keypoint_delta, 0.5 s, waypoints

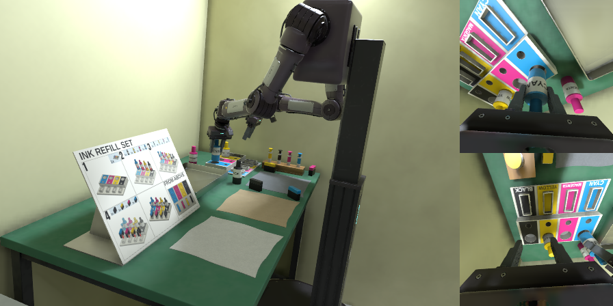R 119 348 1747, -32 94 12, -37 0 -93, 55. L -32 401 1624, -13 94 31, -92 0 -39, 40. Base. Camera 499, 2 25 97, 100 -9 0

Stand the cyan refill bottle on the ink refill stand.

R500500500 L500504499504500501493500498 B500500500
